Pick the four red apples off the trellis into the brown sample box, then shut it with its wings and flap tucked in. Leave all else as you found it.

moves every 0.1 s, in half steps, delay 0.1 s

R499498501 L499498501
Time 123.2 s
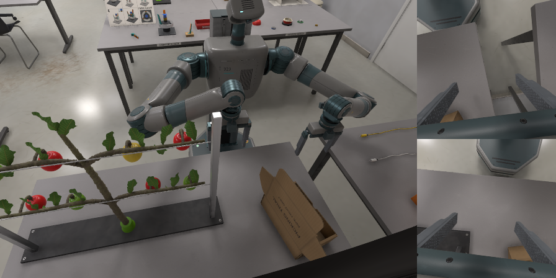C549 R520677393500600500599500514128e442642395 L619698404500600500599500514128e679666452

R499496501 L499496501
R499488501e501492499 L499488501e499492499
R500476503e500480500 L499476501e499478499
R500462503e500466500 L499462501e499464499
R499452504e500456500 L499450501e499454499
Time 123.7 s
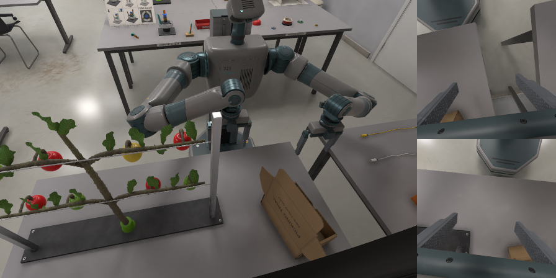C549 R520675393500600500599500514128e442640395 L619697404500600500599500514128e679664452

R497440503e501446499 L499438501e497444497
R499430501e503438500 L499428501e497438494
R499432501e503440500 L499430501e497440494
R499436501e503444500 L499436501e498444496
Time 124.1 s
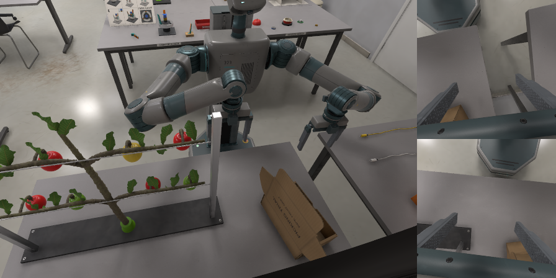C549 R520666393500600500599500514128e442632395 L619688404500600500599500514128e679656451

R499446501e500452500 L499446501e499450499
R499444501e500448500 L499444501e499448499
R499446501e500448500 L499446504e499448499
R499446501e500450500 L499446504e499450499
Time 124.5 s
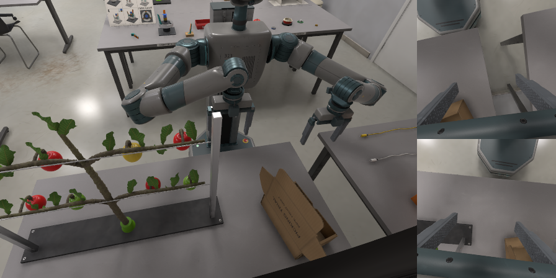C549 R520657393500600500599500514128e443623395 L619678404500600500599500514128e679647451

R497448503e500452500 L499448504e499450499
R499448501e500452500 L499446501e499450499
R499446501e501450499 L499444501e497448497
R499444501e501448499 L499442501e497446497
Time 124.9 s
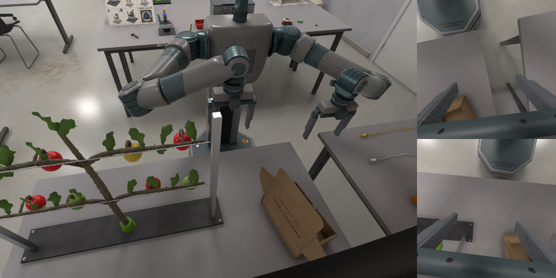C549 R520648393500600500599500514128e442614395 L619670404500600500599500514128e679638451

R499442504e501446499 L499442501e497444497
R499442504e500446500 L499442501e499444499
R499440504e500444500 L499440501e499444499
R499440501e500444500 L499440501e499444499
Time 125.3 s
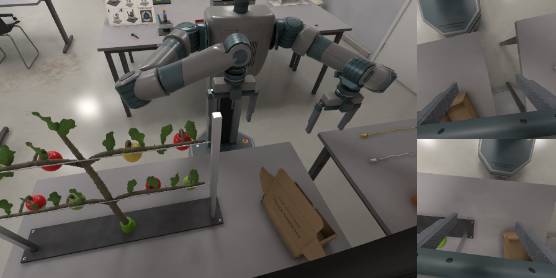C549 R520639393500600500599500514128e443605395 L619661404500600500599500514128e679629451

R499440501e500444500 L499440501e499444499
R499440501e501444499 L497440503e497444497
R499442501e500446500 L497440503e499444499
R499446501e500448500 L497446503e499446499
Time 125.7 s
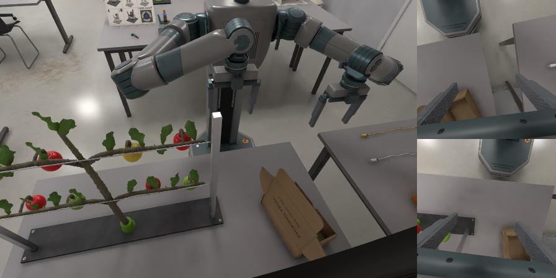C549 R520630393500600500599500514128e442595395 L619651404500600500599500514128e679620451

R497456503e500456500 L499456501e499452501
R497470503e500470503 L499470501e497468500
L499482501e501480501
Le499494499
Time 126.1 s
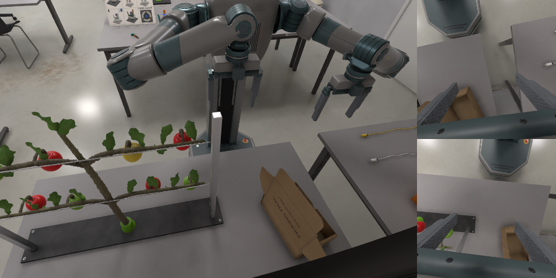C549 R520622393500600500599500514128e442588395 L619644404500600500599500514128e679612452

hold
hold
hold
L497500500
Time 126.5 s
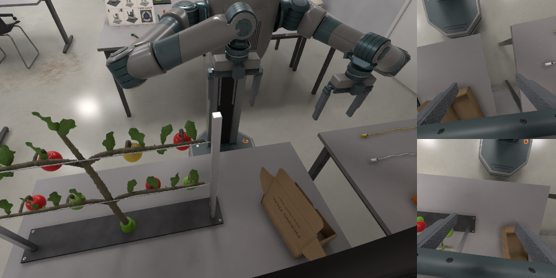C549 R520622393500600500599500514128e442587395 L619643404500600500599500514128e679611452

L490514485501498499500e490492485
L479532464504494496460e482476469
L465550440514490488460e457456435
R499498501 L455564419525486479460e423444401
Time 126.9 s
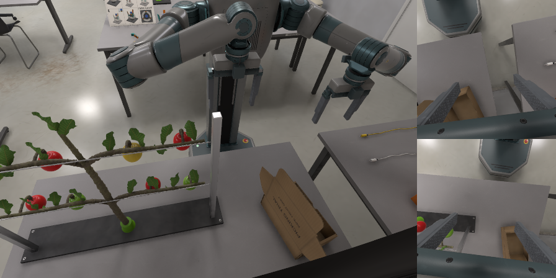C549 R520622393500600500599500514128e442587395 L617646401501600502599499516104e678610450

L449574406533482471460e384434372
L447580399536480468460e358422365
L447590396523482475486e363432386
L451600391502484489500e388464417
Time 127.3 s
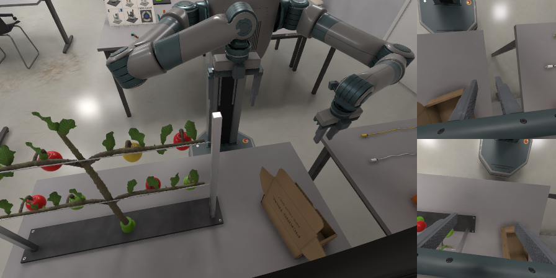C549 R520622393500600500599500514128e442587395 L609659385514596522595481523036e663600432

L455612393480486504500e429514456
L458620395465488517500e464558483
L461618407461490524500e487578502
L468612420464490524500
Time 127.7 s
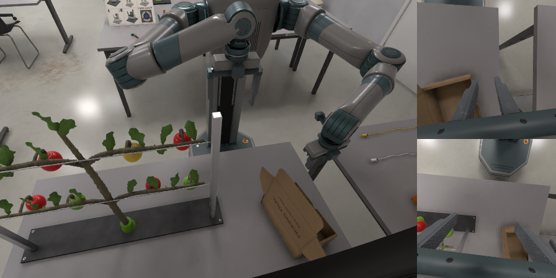C549 R520621393500600500599500514128e442587395 L601677368511598516593484532036e649598422

L475594441471490519500
L482576461479492513500
L489550479488494507500
hold
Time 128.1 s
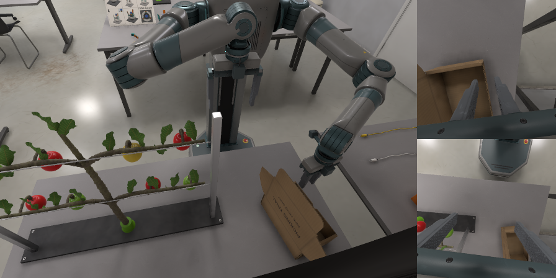C549 R520622393500600500599500514128e442587395 L597693359501600502593498538036e648609423

hold
hold
hold
hold
hold
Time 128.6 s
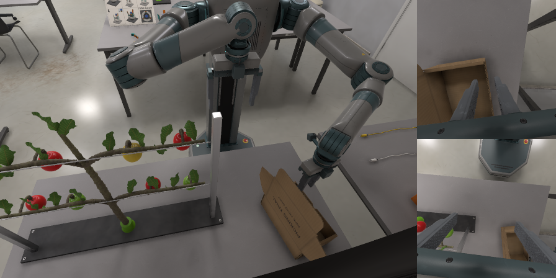C549 R520622393500600500599500514128e442587395 L597695358500600500592500539036e648612424

hold
L499496504
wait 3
L501518501
L501540501497500500500
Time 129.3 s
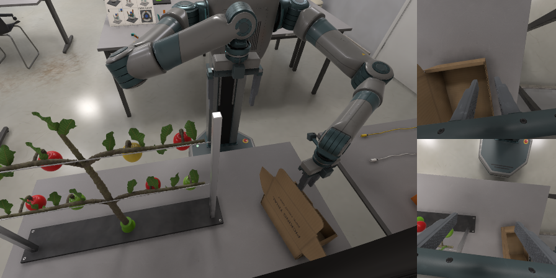C549 R520622393500600500599500514128e442587395 L597695358500600500592500539036e649612424

L501558501
L501562501
L500556500
L499546501
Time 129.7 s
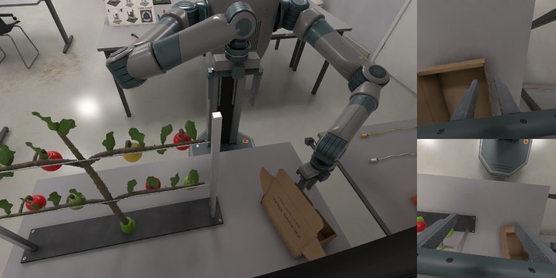C549 R520622393500600500599500514128e442587395 L597702358500600499592500539036e648616425

L499530501500500500500
hold
hold
hold
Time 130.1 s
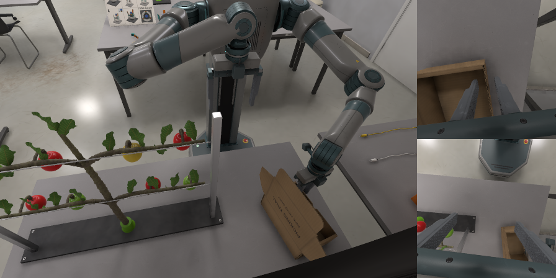C549 R520622393500600500599500514128e442587395 L597708358500600500592500539036e646620425

L500498503500500500464
hold
hold
hold
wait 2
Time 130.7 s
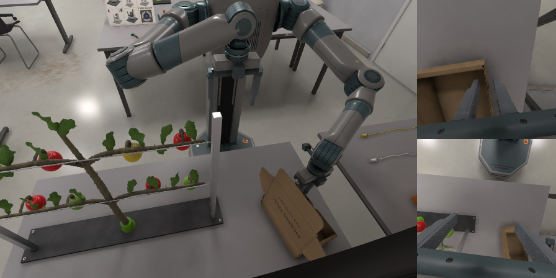C549 R520622393500600500599500514128e442587395 L597709358500600500592500539015e646620425

hold
hold
L507498504500516500500
L514500505500532500500e503490497
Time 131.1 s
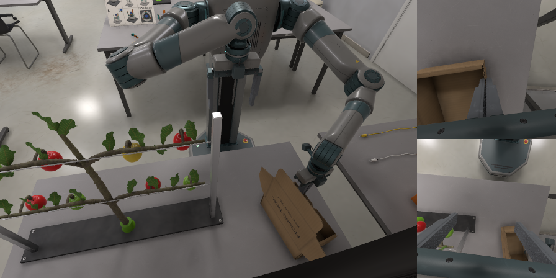C549 R520622393500600500599500514128e442587395 L597709358500600500592500538002e646620425

L521500504500548500500e507490501
L524500501500554500500
L524500498500558500500
L521500495500560500500
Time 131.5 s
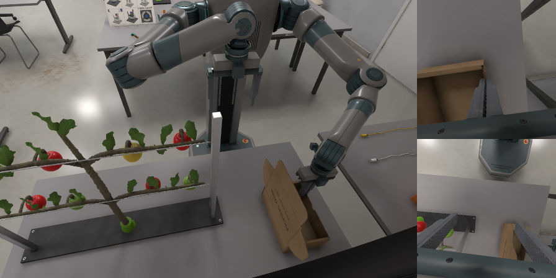C549 R520622393500600500599500514128e442587395 L600709358500600500599500514002e648618425

L517500491500560500500
L514500488500560500500
L508500486500560500500
L505500483500560500500
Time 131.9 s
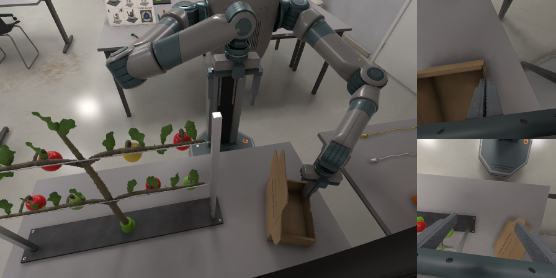C549 R520622393500600500599500514128e442587395 L603709356500600500598500480002e648618425

L499500480500560500500
L495500479500562500500e470498483
L491500478499562499500e465496479
L486498476499560499500
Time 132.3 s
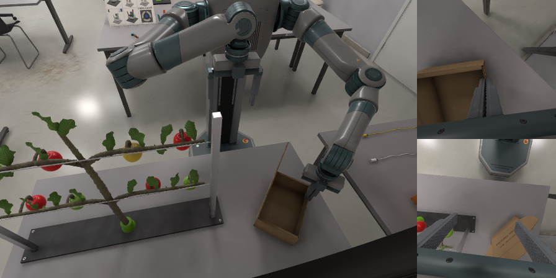C549 R520622393500600500599500514128e442587395 L603709352499600500586500448002e645618424

L482498475499560499500
L477498475499560499500
L471498476499560499500
L467498477500560500500
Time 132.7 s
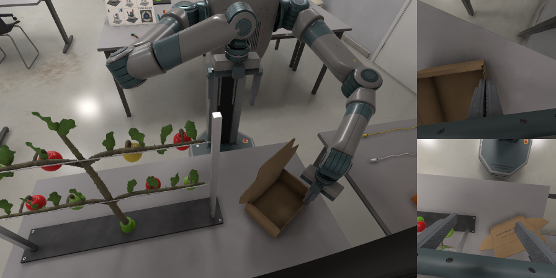C549 R520622393500600500599500514128e442587395 L600709348500600500563500423002e640617421

L462498479500560500500
L458498480500560500500
L454498482499560499500
L450498483499560499500e440502479
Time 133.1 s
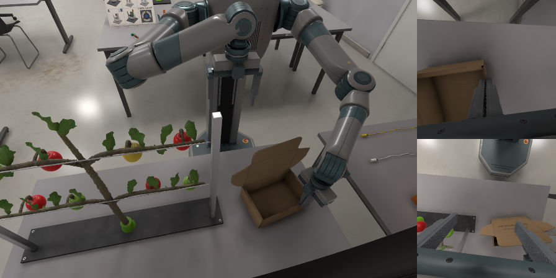C549 R520622393500600500599500514128e442587395 L594709344500600500534500406002e633617418

L447498486499560499500e440498479
L444498489499560499500
L439498492499560499500
L438498496500560500500
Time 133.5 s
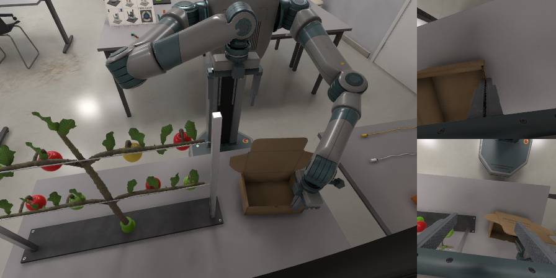C549 R520622393500600500599500514128e442587395 L584709342500600500496500400002e623617414

L434498501500562500500
L429498505500560500500
L428498510499560499500
L428498512499558499500
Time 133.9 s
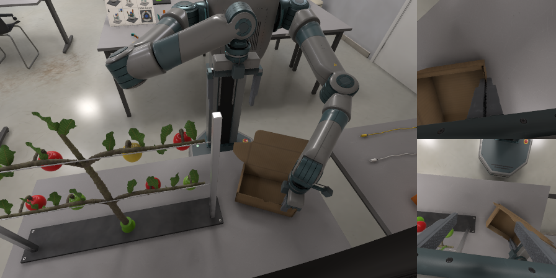C549 R520622393500600500599500514128e442587395 L574709341500600500467500406002e617618413

L433498516500556500500
L440498518500550500500e459498494
L459498514500534500500
L478498509
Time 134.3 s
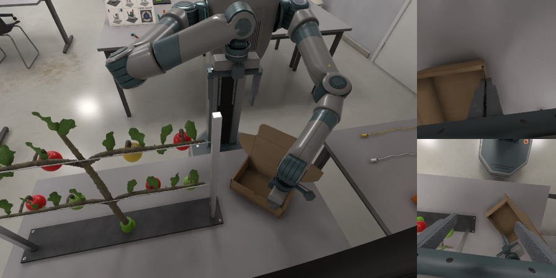C549 R520622393500600500599500514128e442587395 L564709343500600500440500420002e610618412

hold
L499498504500502500534
hold
hold
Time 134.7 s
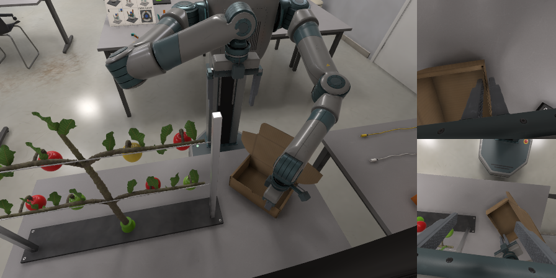C549 R520622393500600500599500514128e442587395 L562709344500600500436500423029e609617411

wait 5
L503498503
hold
hold
R493494496501518493500e473482511 L502480504
R483492489504538487500e439464525 L502460504
R470488480505560480500e405442543 L502438504
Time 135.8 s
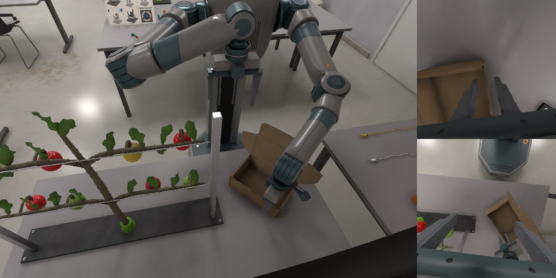C549 R520622393501600500599499512128e441586396 L562708344500600501436500423036e609617411

R462484476506574473500e396448553 L502424504
R459480473506582470500e396472556 L507414498
R458478472507586469500e400494557 L515410495499500499500
R458478469507586469500 L536408490
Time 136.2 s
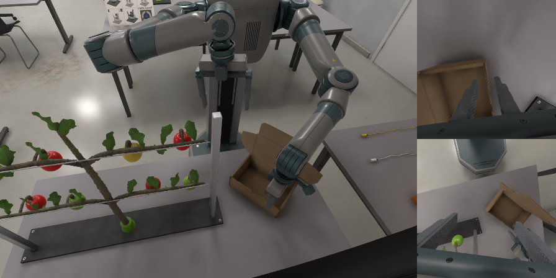C549 R514620389514599501596487475128e426578403 L562698344500600500436500423036e613611411

R458476466507586469500 L560412488497502497500
R458476466507586469500e423530554 L586418487497504497500
R456476468507588469460 L609426489496504496500
R454474468507588469460 L633434493494506495500e584460521
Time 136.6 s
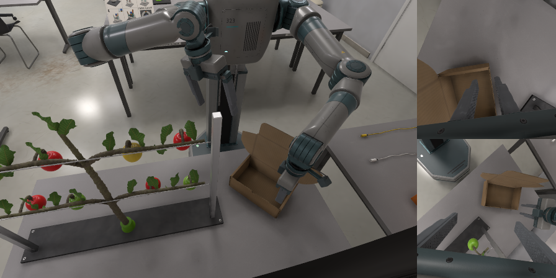C549 R507616383530595494569474433128e411580412 L570684342501600499435500424036e620603411

R451474468507586469467 L651442496494506495500e593460527
R448470468507586469500 L659454509494506495500
R444472467507586469500 L657464526
R442468465507586469500 L646480549
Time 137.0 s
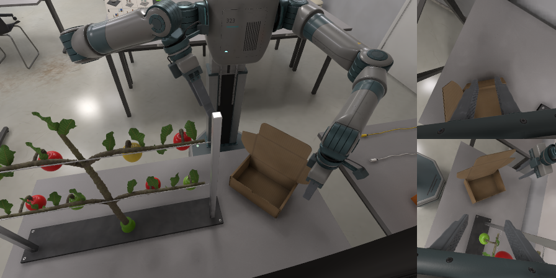C549 R499613377540589480524469408081e400583422 L593674341504600495433499426036e636596415

R441468464507586469500 L634492570501500499500
R441470464507586466500 L621508596504496501500e617500577
R444476464509586467500e466500545 L610518617506494505500e618504588
R448484462509586467500e476496535 L606522629507494507500
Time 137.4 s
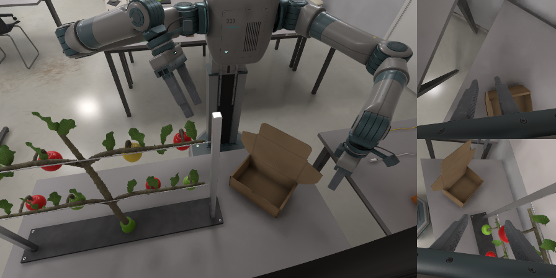C549 R489608371542583464473474407081e391584432 L615672350505600495433499426036e656595426

R456490462509586467500 L604522632509494508500
R469502463507584469500 L603516624
R478508463506580470500 L600508610506496505500
R486516468506568476500 L589500589
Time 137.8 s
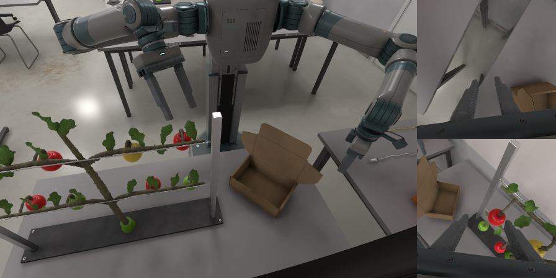C549 R482606365536578449429487430081e387584437 L632676370502600498435499424036e675596444

R492518473505554480500 L575496570e549490568
R497512483504536487500 L550496544e527490539
R498506493 Le512496519
hold
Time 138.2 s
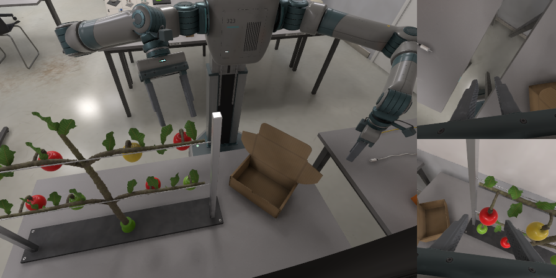C549 R480609360527576441410499457081e389585435 L645676382500600499436499423036e685595457

hold
hold
R500498503
R503510494
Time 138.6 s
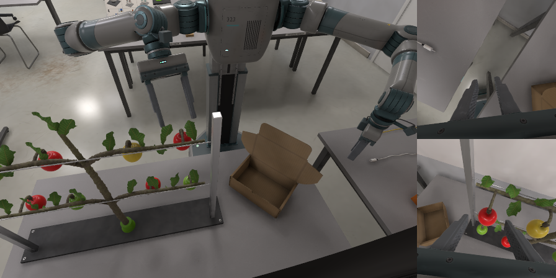C549 R480609359526576440408500460081e389584434 L646676383500600500436500423036e686595458

R504532479
R509552464
R514564453
R517564453
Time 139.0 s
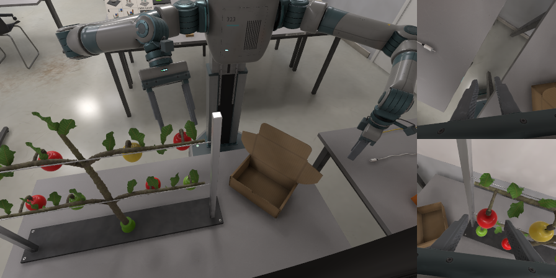C549 R481615356526576441408500460081e390586433 L646676383500600500436500423036e686595458

R517554458 L500498503
R515538473
R507520487
hold
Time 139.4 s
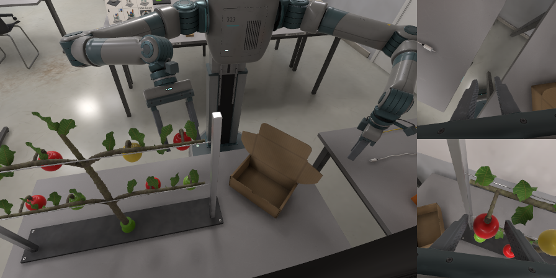C549 R483624349526576441408500460081e393590429 L646676383500600500436500423036e686595458

R500500500
hold
R501498501500500500465
hold
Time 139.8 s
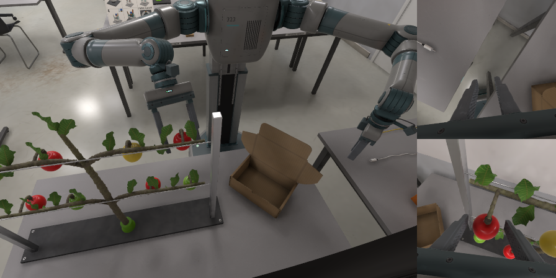C549 R483624348526576440408500460081e393591429 L646676383500600500436500423036e686595458

R500498503
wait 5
R499496504
hold
hold
R499510504
R499524507
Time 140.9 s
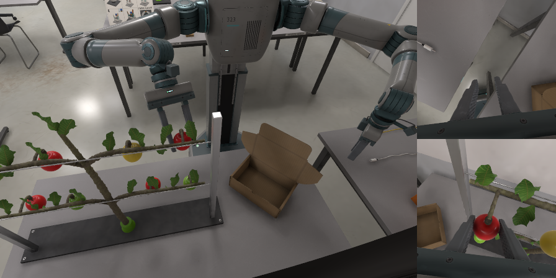C549 R484624348526576441408500460051e393591429 L646676383500600500436500423036e686595458

R498534520499498501500
R503538535500494500500
R518546557501488501500e488514516
R539560572503484503500e499518504
